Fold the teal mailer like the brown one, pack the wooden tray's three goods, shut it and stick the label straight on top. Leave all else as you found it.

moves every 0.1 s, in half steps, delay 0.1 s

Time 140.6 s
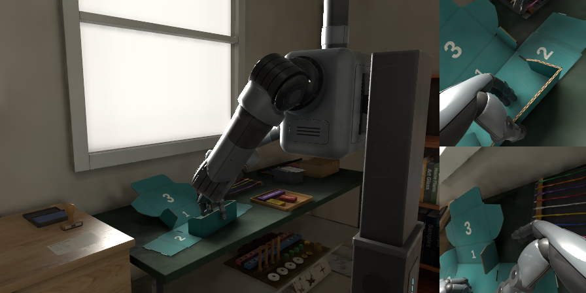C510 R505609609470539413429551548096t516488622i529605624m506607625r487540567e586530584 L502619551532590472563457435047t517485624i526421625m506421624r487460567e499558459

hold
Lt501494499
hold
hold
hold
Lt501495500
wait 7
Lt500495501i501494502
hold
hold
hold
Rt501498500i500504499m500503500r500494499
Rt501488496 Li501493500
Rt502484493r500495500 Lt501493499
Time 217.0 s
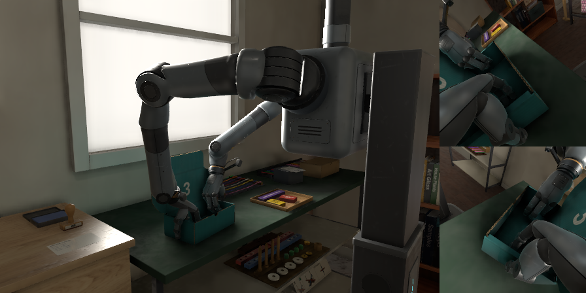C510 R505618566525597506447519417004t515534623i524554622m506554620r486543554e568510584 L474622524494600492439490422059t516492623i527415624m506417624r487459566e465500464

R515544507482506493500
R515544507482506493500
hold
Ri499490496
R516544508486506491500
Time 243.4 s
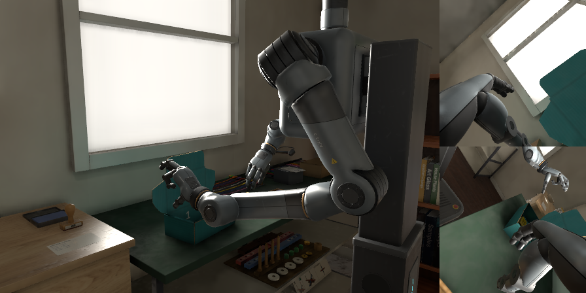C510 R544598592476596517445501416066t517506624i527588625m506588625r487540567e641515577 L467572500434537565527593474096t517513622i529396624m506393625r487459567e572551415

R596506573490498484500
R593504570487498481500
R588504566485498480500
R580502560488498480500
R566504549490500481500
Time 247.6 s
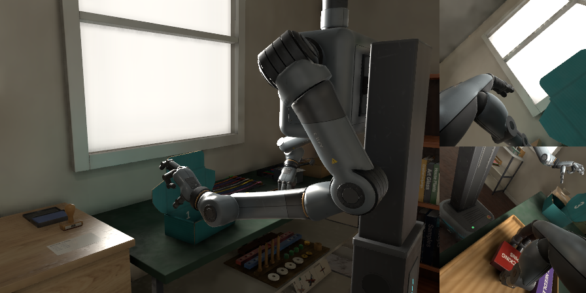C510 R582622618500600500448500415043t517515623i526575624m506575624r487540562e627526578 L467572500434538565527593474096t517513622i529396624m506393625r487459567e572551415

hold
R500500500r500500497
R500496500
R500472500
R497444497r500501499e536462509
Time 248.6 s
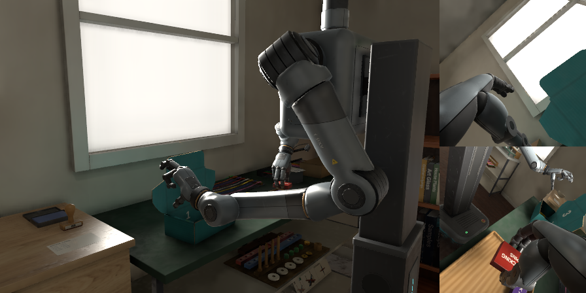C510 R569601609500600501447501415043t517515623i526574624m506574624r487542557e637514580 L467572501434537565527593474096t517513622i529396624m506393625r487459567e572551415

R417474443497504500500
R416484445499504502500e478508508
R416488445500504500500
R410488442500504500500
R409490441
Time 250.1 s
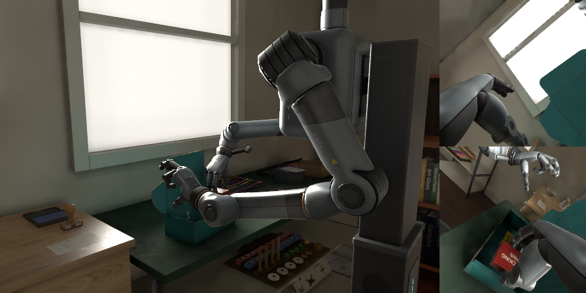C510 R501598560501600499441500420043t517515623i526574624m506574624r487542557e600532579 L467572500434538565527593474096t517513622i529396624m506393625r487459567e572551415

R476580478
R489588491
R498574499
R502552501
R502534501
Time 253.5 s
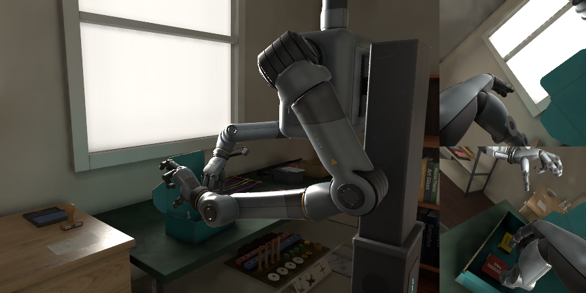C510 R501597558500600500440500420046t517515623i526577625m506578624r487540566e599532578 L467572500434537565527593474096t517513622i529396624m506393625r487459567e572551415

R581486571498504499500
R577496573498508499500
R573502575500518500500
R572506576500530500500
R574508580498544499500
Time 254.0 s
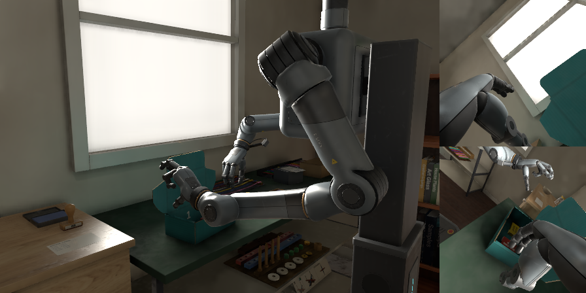C510 R522593577500600500435500424047t516515623i526578625m506578625r487540566e619524582 L467572501434538565527593474096t517513622i529396624m506393625r487459567e572551415

R574508586500554500500
R573510588500564500500e573458487
R570512585500570500500
R568512584500574500500
R567512583500578500500
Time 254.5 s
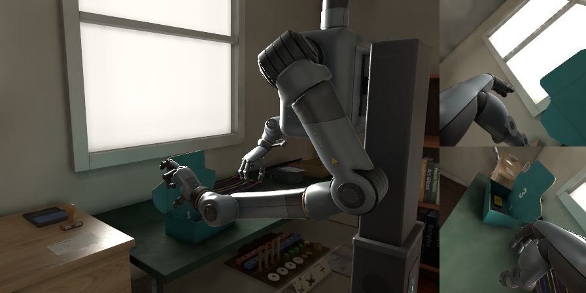C510 R541595600500600499405500468047t516515623i526578625m506578625r487540566e639515579 L467572501434537565527593474096t517513622i529396624m506393625r487459567e572551415

R562512579500578500500
R558512575500576500500
R551512567502572501500
R545512559502566501500
R538510549501558498500
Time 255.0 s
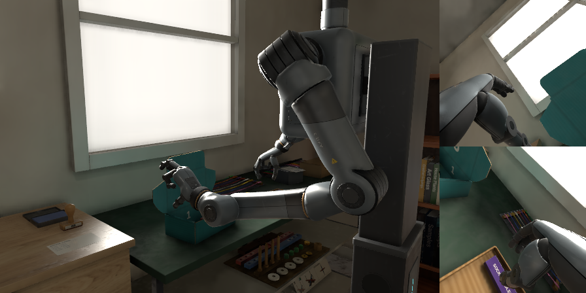C510 R557598621499600499407500538047t516515623i526578625m506578625r487540566e650513572 L467572501434538565527593474096t517513622i529396624m506393625r487459567e572551415

R530508542501548498500
R520508529501534498500
R512506517501522498500
R505502507500512500500
R502500501
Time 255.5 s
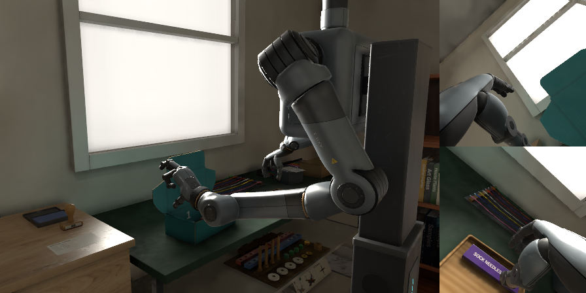C510 R565600631500600500430500571047t516515623i526578625m506578625r487540566e651525564 L467572501434538565527593474096t517513622i529396624m506393625r487459567e572551415

hold
hold
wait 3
R497500500
hold
hold
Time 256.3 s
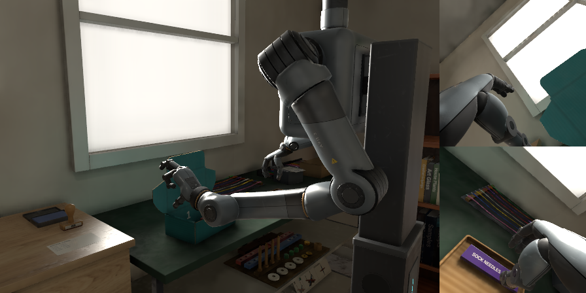C510 R565600631499600500430500572047t516515623i526578625m506578625r487540566e651525564 L467572501434538565527593474096t517513622i529396624m506393625r487459567e572551415

hold
R498532499
R497566497
R497574497
R496566499
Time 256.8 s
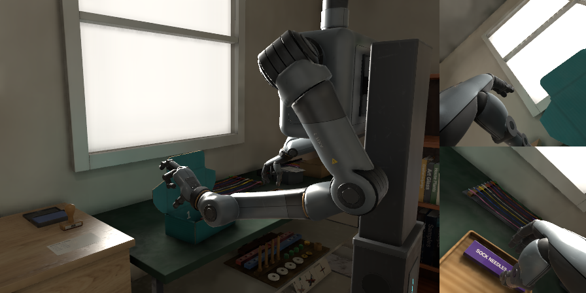C510 R565611631500600499430500572047t516515623i526578625m506578625r487540566e647531562 L467572501434538565527593474096t517513622i529396624m506393625r487459567e572551415

R497556497
R498542499
R501530498
R502520501
Rm500501500
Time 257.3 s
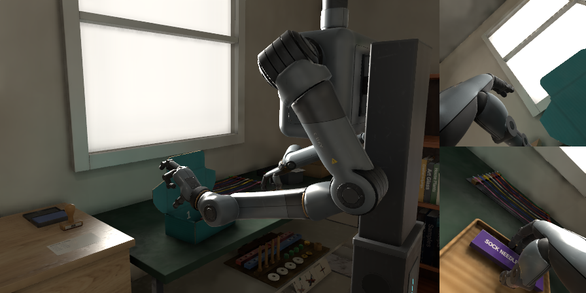C510 R564621631499600500430499572046t516515623i526577624m506577624r487540566e642537561 L467572500434537565527593474096t517513622i529396624m506393625r487459567e572551415

R501508498
hold
Rm500503501
R500506500t500503500i500498500m500499501
R499508502t500505500i500495500m500496501
R496508505
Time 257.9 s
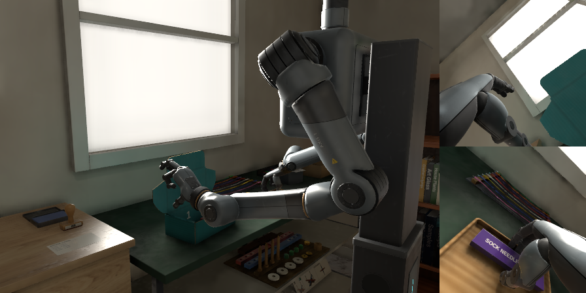C510 R564621631499600501431499572045t516515623i526577624m506576624r487540566e642537560 L467572500434537565527593474096t517513622i529396624m506393625r487459567e572551415

Rt500505500i500496500m500496500
Rt500504500i500496500m500496500
Rt500499500i500496500m500501501
Ri500496500
Ri500496500
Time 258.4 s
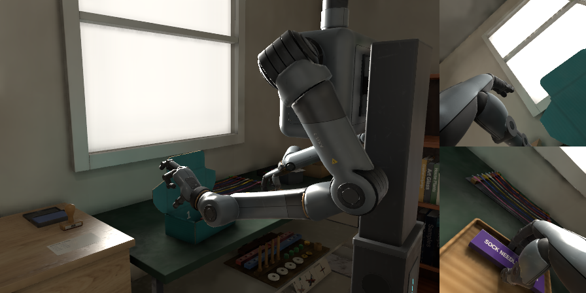C510 R564622632499600500430499572034t516519624i526570624m506569624r487540566e641537561 L467572500434537565527593474096t517513622i529396624m506393625r487459567e572551415

Ri500496500
Rt501505500i500499500m500499500
Rt501510499i500499500m500497500r500500498
Rt501514498i500497499m500496499r500500497
Ri500495499m500496499
Rt501513497i499493498m500494498r500500497
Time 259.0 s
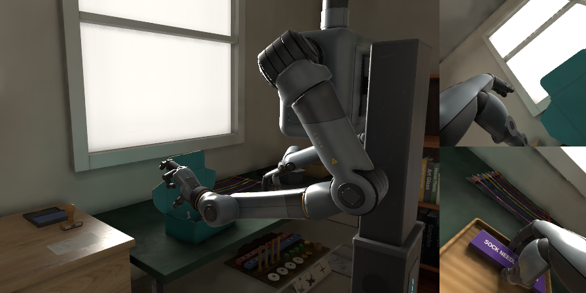C510 R564622632499600500430499572032t517520624i525569625m506569624r487540565e641537561 L467572500434537565527593474096t517513622i529396624m506393625r487459567e572551415

R500500500t501512498r500500497
R500476500
R498448496r500500497
R485430480500498500500
R467428461
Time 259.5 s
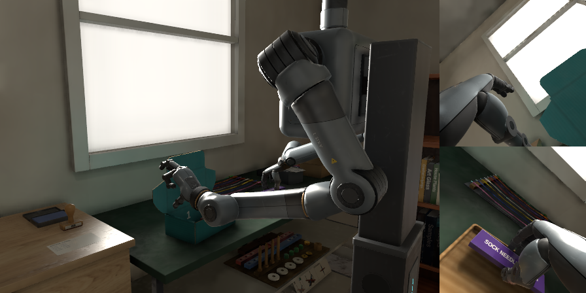C510 R563615631499600500430500572031t517521623i525568624m506568624r487540560e644535561 L467572501434538565527593474096t517513622i529396624m506393625r487459567e572551415

R447430439501496498500r500501498
R434440423
R432458419498496499500
R435476421497494500500r500501499
R435484421499494502500
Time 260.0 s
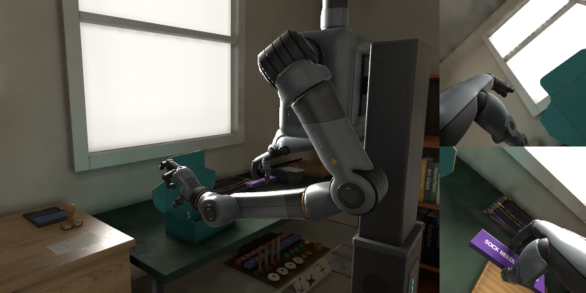C510 R548599613500600500428500569031t517521624i525568624m506568624r487541558e646535559 L467572500434538565527593474096t517513622i529396624m506393625r487459567e572551415

R436488420500494500500
R436490417500494500500
R434492413500494500500e464530491
R433492412500492500500
R434492413500492500500
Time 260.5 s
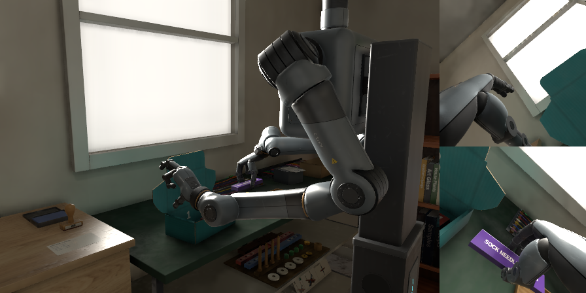C510 R530596590500600500424500565031t517521624i525568624m506568624r487542557e638544555 L467572500434538565527593474096t517513622i529396624m506393625r487459567e572551415

R434494413499494502500
R433494412499494502500
R433494415500494500500
R432496419500494500500e433526487
R431498423e430522487
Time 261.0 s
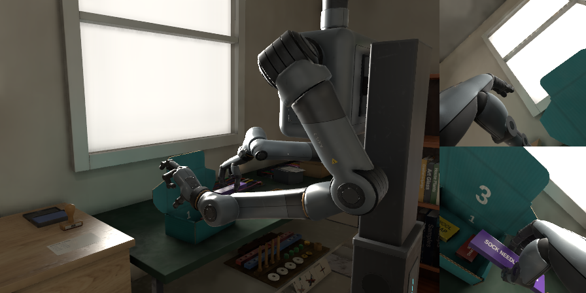C510 R512595567500600500421499561031t517521624i525568624m506568624r487542557e623553550 L467572500434538565527593474096t517513622i529396624m506393625r487459567e572551415

R430500425e428518480
R428512426
R429530432500498500500
R444558452
R461580471
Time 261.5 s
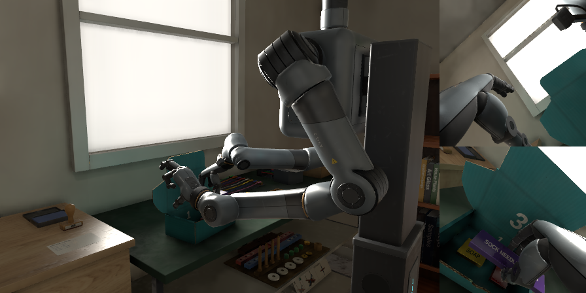C510 R493599547500600500420500560031t517521624i525568624m506568624r487542557e603558544 L467572500434538565527593474096t517513622i529396624m506393625r487459567e572551415

R482580488
R495566496
R502548501e500500500
R503530500
R502516501
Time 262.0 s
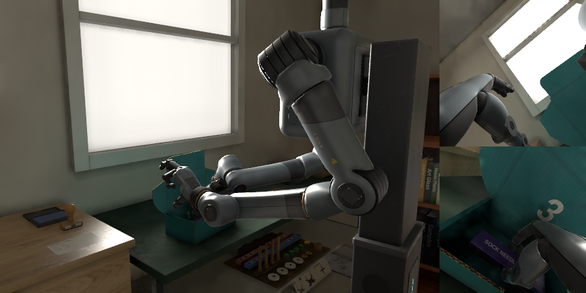C510 R489617544500600500420500560031t517521624i525568624m506568624r487542557e598559540 L467572501434538565527593474096t517513622i529396624m506393625r487459567e572551415

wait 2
Rt500510498i500495499m500496499r500501499
Rt500503500i500498500m500499500r500501500
Rt500499500i500501500m500501500r500499500
Rt500499500i500501500m500501500r500499501
Rt500498500i500502500m500502500
Rt500498500i500502500m500503500
Rt500495500i501507500m500507500r500500501
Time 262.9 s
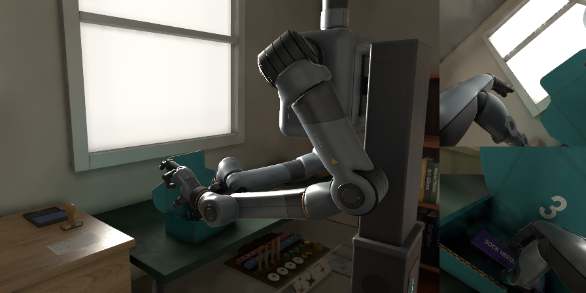C510 R489618545500600500420500560036t516518624i526570625m506570624r487542557e598559540 L467572500434538565527593474096t517513622i529396624m506393625r487459567e572551415

Ri501507500m500507500r500499505
Rt501498500i501506500r500498506
Rm500503500r500499506
Rr500500504
Rt500501500r500500503
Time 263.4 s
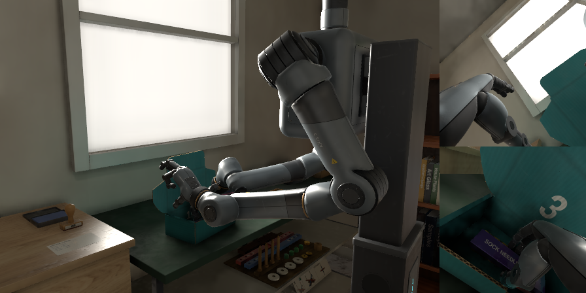C510 R490618545500600500420500560047t517514624i526578625m506578624r487540563e598559540 L467572500434538565527593474096t517513622i529396624m506393625r487459567e572551415

hold
hold
R500470500
R502438501498502499500
R512414504
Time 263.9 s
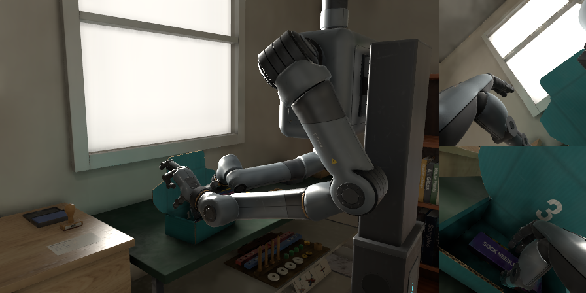C510 R489612545500600500420500560046t517515624i526578625m506578624r487540566e598559541 L467572501434538565527593474096t517513622i529396624m506393625r487459567e572551415

R522406510501500498500
R538420523502496501500e538494526
R552440537502490507500e565488535
R570460560505478517500e606476544
R583470578507466526500e640452552
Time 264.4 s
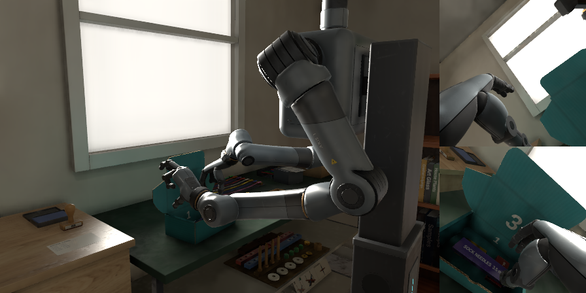C510 R501592553493600502416493553046t517515624i526578625m506578624r487540566e614556548 L466572500434538565527593474096t517513622i529396624m506393625r487459567e572551415

R591476594508458535500
R587480596510456539500
R556488561507470526500 Le486502479
R518494519 L497500500e474502459
R496500502 L494500498e468500454
